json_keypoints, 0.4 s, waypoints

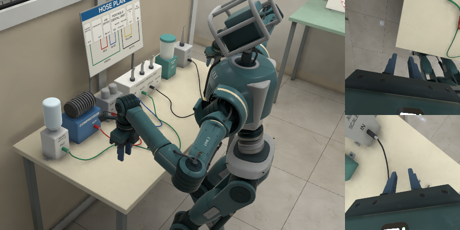R 297 -637 888, 22 -28 -93, -78 -62 0, 31. L 318 401 1025, 4 -2 -100, -19 -98 1, 31. Base. Camera -159 1399 1977, 25 -78 -57, -93 -36 8
{"right": {"points": [270.5, -603.3, 1000.1, 316.9, -621.0, 888.0, 277.4, -652.4, 888.0]}, "left": {"points": [312.7, 402.8, 1145.2, 312.8, 375.9, 1025.6, 322.5, 425.5, 1025.1]}, "base": [0.0, 0.0, 0.000]}

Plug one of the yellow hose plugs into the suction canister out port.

{"right": {"points": [215.1, -559.3, 996.5, 249.0, -593.5, 883.8, 199.9, -605.2, 883.8]}, "left": {"points": [312.9, 402.9, 1145.2, 313.0, 375.9, 1025.6, 322.7, 425.5, 1025.1]}}
